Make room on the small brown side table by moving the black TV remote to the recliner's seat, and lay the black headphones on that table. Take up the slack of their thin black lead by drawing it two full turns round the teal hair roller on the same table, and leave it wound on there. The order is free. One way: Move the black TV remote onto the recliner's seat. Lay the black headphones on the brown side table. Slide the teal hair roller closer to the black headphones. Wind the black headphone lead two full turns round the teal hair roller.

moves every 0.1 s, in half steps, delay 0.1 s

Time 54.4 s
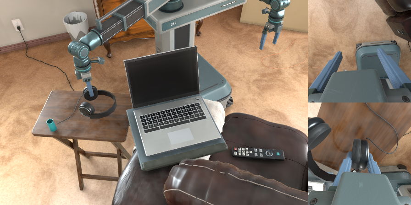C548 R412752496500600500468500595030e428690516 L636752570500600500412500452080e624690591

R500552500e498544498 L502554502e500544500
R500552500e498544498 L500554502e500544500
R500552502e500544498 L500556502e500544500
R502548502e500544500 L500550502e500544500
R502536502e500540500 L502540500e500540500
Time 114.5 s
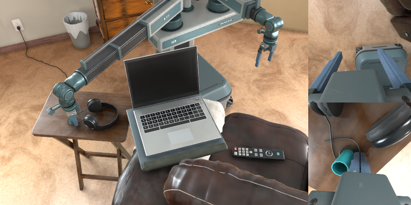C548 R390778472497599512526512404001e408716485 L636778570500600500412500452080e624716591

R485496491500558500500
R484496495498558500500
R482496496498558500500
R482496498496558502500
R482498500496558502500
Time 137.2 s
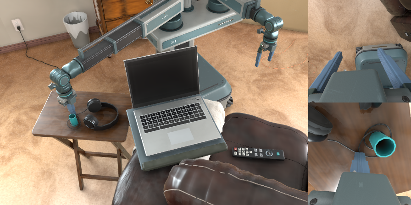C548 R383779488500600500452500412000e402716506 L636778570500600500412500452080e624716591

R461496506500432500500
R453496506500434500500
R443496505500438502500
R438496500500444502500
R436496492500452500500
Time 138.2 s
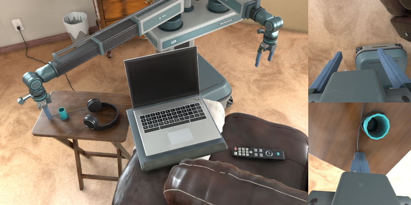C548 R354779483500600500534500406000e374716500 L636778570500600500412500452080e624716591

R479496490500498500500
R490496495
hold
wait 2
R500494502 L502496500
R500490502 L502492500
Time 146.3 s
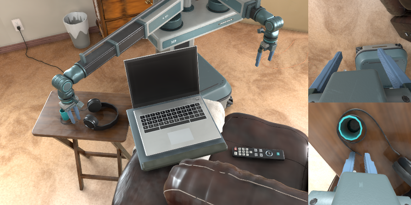C548 R390778478500600500580500560020e407715497 L636778570500600500412500452080e624715591

R500496502500602500500
R500496502498600500500
R500496502498592500500
R500496502500580500500
R500496500500560500500
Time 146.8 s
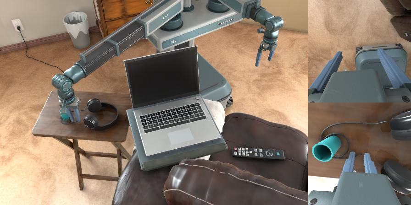C548 R390778478500600500597500475020e407715497 L636778570500600500412500452080e624715591

R502496500500540500500
R502496502500520500500
hold
hold
R500496500
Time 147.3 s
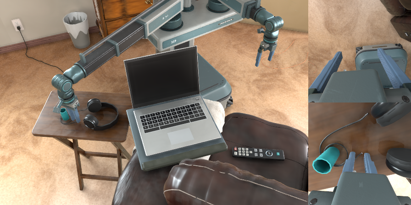C548 R390778478500600500588500452020e407715497 L636778570500600500412500452080e624715591

R500498500 L500500502
hold
R502502502 L500504502
R502504502 L502506500
R500504502 L502506500
R500504500 L500506502
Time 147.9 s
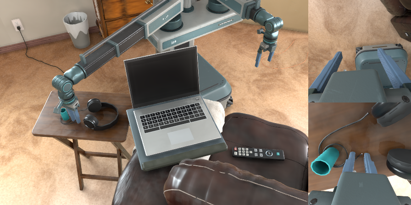C548 R390779478500600500588500452020e407716497 L636779570500600500412500452080e624716591

R500504500 L500506502
R502504502 L502506500
R502502502 L502504500
L500502502
R500498500 L500496500
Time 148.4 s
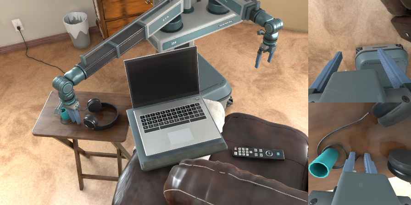C548 R390781478500600500588500452020e407718497 L636781570500600500412500452080e624718591

hold
L500498500
hold
hold
R500498500500500500480
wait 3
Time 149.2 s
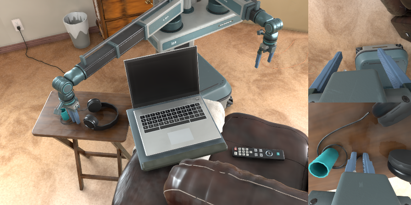C548 R390781478500600500588500452001e407718497 L636780570500600500412500452080e624718591

hold
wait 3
R502494502 L500496500
R502486502e502490502 L500488500e500490500
R500478502e500482500 L502480502e500482500
R500480500e500484500 L502482502e500484500
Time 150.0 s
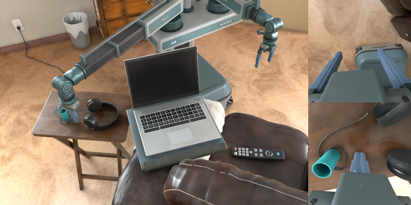C548 R390779478500600500588500452000e407716497 L636778570500600500412500452080e624716591

hold
hold
hold
R499498508500486500500
R498498516500472500500
R496496526498454500500
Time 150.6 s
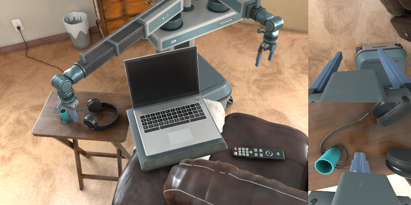C548 R389778479500600500591500458000e407715498 L636778570500600500412500452080e624715591

R493496531498438500500
R491496533500430502500
R491498531500428502500
R489498527500428500500
R488498523500430500500
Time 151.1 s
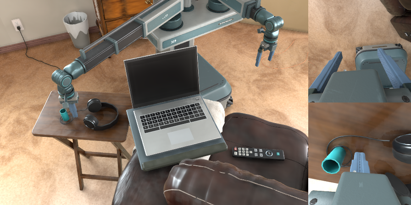C548 R387778487500600500599500516000e405715506 L636778570500600500412500452080e624715591

R486498519500430500500
R485498515500428500500
R483498510500428500500
R481498506500430502500
R480498504500430502500
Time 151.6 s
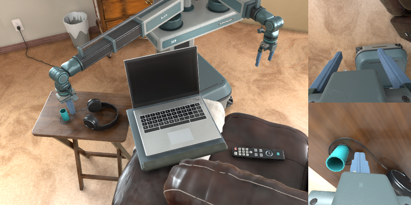C548 R383778491500600499568500574000e401715509 L636778570500600500412500452080e624715591

R476498502500428500500
R474498502502428500500
R472498501500430500500
R472498501500430500500
R472498501500430502500
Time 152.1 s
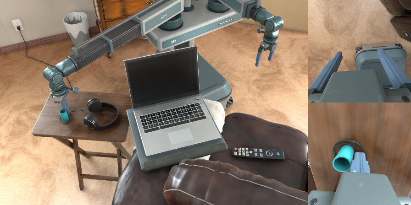C548 R376778491500600500508500600000e394715508 L636778570500600500412500452080e624715591

R476498500500428502500
R478496498500428500500
R480498494500430500500
R483498490500430500500
R484496480500428502500
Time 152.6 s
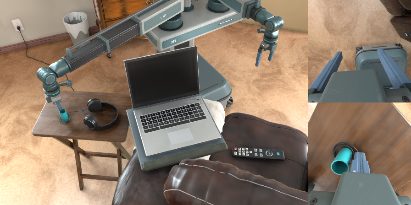C548 R369778490500600500445500583000e388715506 L636778570500600500412500452080e624715591

R485498468500428502500
R488498461500430500500
R488498459500430500500
R492496461500430500500
R499496466500430502500
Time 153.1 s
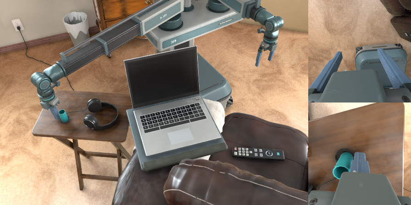C548 R365778481500600500405500531000e384715497 L636778570500600500412500452080e624715591

R509496469500428502500
R519496472500428500500
R527496472500430500500
R533496473500430500500
R538496476500428500500
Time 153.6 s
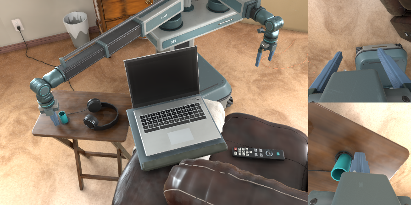C548 R369778472500600500406500466000e389715489 L636778570500600500412500452080e624715591

R538496482500428500500
R537496487498430500500
R535496493498430500500
R532496499500430500500
R532496505500430500500
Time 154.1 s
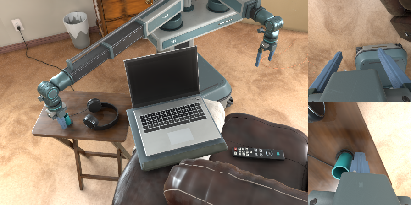C548 R379778468500600500447500415000e397715487 L636778570500600500412500452080e624715591

R533496511500430500500
R533496515500428502500
R532496519500428502500
R532496523500430500500
R532496525500436500500
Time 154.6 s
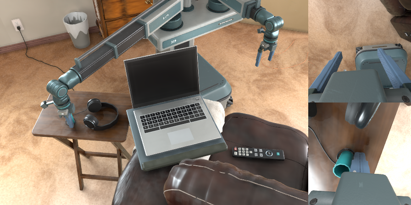C548 R388778471499600500511500401000e406715491 L636778570500600500412500452080e624715591

R528496525500444500500
R520496520500458500500
R513498515500474500500
R507498509500488500500
R504498502500496500500
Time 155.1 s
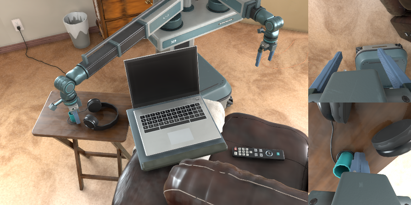C548 R393778476500600500549500413000e410715496 L636778570500600500412500452080e624715591

hold
hold
R500496502
R500494502 L500496502
R500492502 L500494502
hold
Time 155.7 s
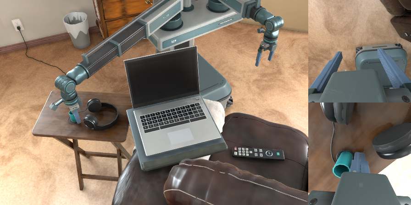C548 R393777476500600500549500413000e410714495 L636777570500600500412500452080e624714591

hold
hold
R505496509500494500500
R510494517500486500500
R515494530500480500500
R517494538500480500500
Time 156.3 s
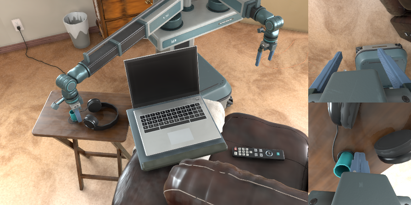C548 R395777479500600500557500418000e412714499 L636777570500600500412500452080e624714591

R510494543500488500500
R500496546
R490496545500504500500
R486496545500506500500
R490496543500506500500
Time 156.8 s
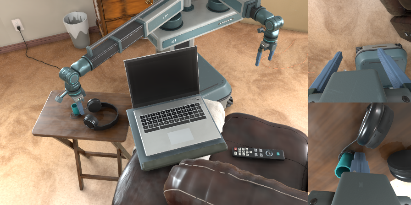C548 R395777491500600500559500420000e413714509 L636777570500600500412500452080e624714591

R496496546500506500500
R500496546500506500500
R506496545500506500500
R508496545500506500500
R510496545
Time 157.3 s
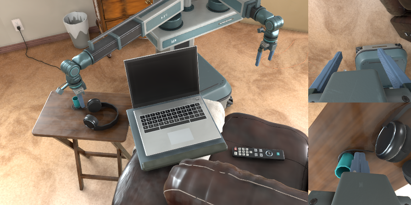C548 R395777503500600500555500416000e414714521 L636777570500600500412500452080e624714591

R512496541500502500500
R513496535500502500500
R510496525500502500500
R506496517
R503496508
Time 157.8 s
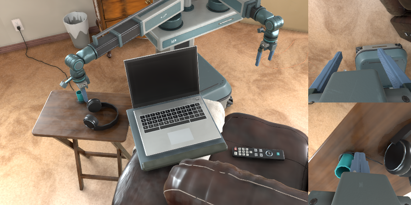C548 R398777511500600500554500416000e417714528 L636777570500600500412500452080e624714591

hold
hold
R502496504500502500500
R501496508
R499496514500502500500
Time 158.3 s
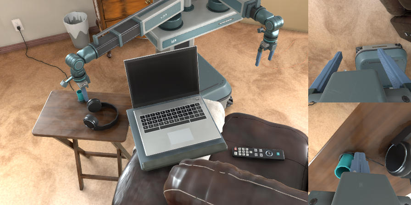C548 R398777512500600500553500415000e417714529 L636777570500600500412500452080e624714591

R498496518500502500500
R500496520500502500500
R500496520500502500500
R498496520500504500500
R498496518
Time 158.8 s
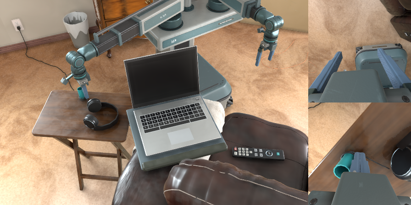C548 R397777517500600500551500414000e417714534 L636777570500600500412500452080e624714591

R499496512
R499496508
hold
hold
hold
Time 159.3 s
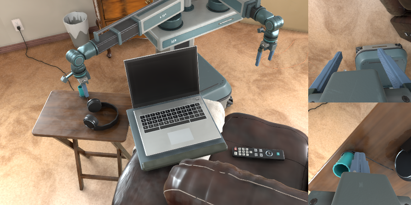C548 R397777519500600500550500414000e416714535 L636777570500600500412500452080e624714591

R501496494500502500500
R499496486500506500500
R498496474500508500500
R497496468500512500500
R497496464500514502500
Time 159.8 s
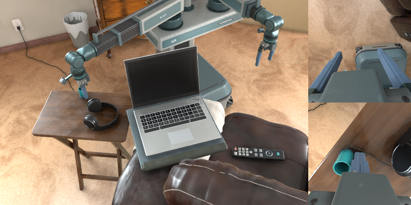C548 R397777513500600500545500411000e416714530 L636777570500600500412500452080e624714591

R497496464498516502500
R495496463498518500500
R493496463500522498500
R493496463500524500500
R491496465500526500500
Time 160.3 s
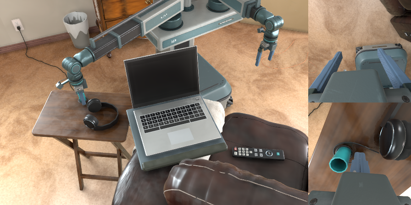C548 R395777503500600500527500404000e413714521 L636777570500600500412500452080e624714591

R489496467500528500500
R489496465500526500500
R493496465498522500500
R495496463498518500500
R499496464500514500500
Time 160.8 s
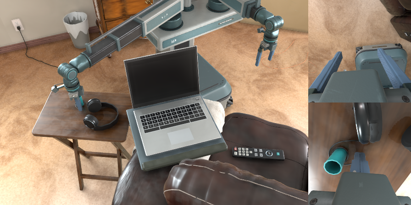C548 R393777493500600499505499400000e410714512 L636777570500600500412500452080e624714591

R503496464500512500500
R505496468500508500500
R505496472500506500500
R504496480
R505496486
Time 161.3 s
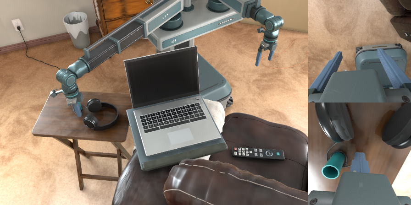C548 R393777485500600500498500400000e410714504 L636777570500600500412500452080e624714591

hold
hold
hold
R501496494500506500500
R500496484500510500500
R501496472500514502500
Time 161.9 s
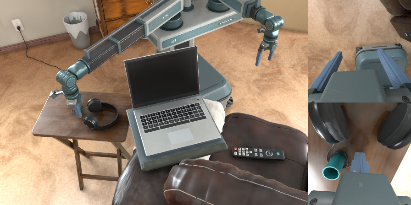C548 R394777483500600500495500400000e411714501 L636777570500600500412500452080e624714591

R499496464500520502500
R498496460498522500500
R496496459498522500500
R496494459500522500500
R496494459500522500500
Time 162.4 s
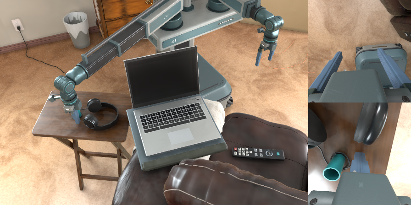C548 R393777473500600500477499403000e409714491 L636777570500600500412500452080e624714591

R494494461500520500500
R491494463500520500500
R489494463500520500500
R487494463498522500500
R485494468498530500500
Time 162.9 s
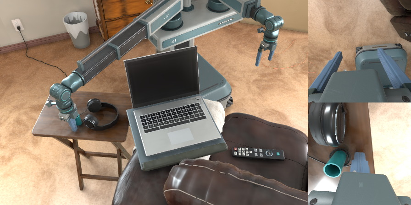C548 R390777462500600500458500409000e406714481 L636777570500600500412500452080e624714591

R482494478500540500500
R481494492500544500500
R482494502500546500500
R483494508498548500500
R483494510498548500500
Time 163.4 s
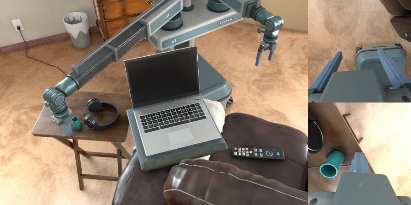C548 R385777458500600500427500432000e401714478 L636777570500600500412500452080e624714591

R481494514500548500500
R481494514500548500500
R485494515500544500500
R489494515500536500500
R491494513500528500500
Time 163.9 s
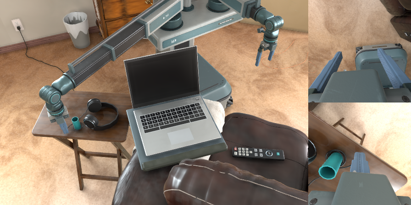C548 R380777461500600500405500469000e397714481 L636777570500600500412500452080e624714591

R493494509500518500500
R497494506500508500500
hold
hold
R500494502500500500500
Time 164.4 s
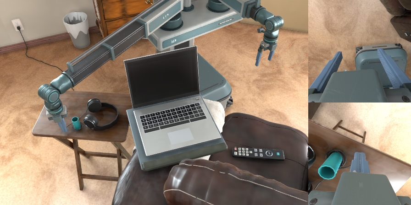C548 R379777463500600500402500480000e397714482 L636777570500600500412500452080e624714591

R500494502500502500500
R499494506500508500500
R497494512500516500500
R492494521500526500500
R491494527500534500500
R493494527500540500500
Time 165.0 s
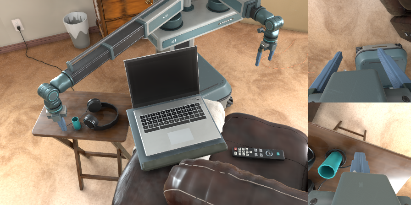C548 R378777466500600500400500495000e395714486 L636777570500600500412500452080e624714591

R498494526500540500500
R498494526500540500500
R499494528498540500500
R500494526498540500500
R502494526500540500500
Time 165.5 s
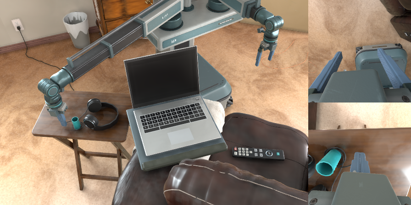C548 R377777473500600499405500532000e395714492 L636777570500600500412500452080e624714591

R502494522500536500500
R502494520500530500500
R503494514500522500500
R501494510500516500500
hold
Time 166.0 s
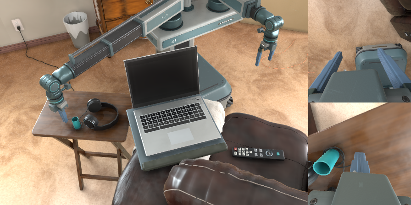C548 R377777478500600499418500558000e396714496 L636777570500600500412500452080e624714591

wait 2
R502496502
hold
R502500500 L502502500
R502502500 L502504500
R500502502 L502506502
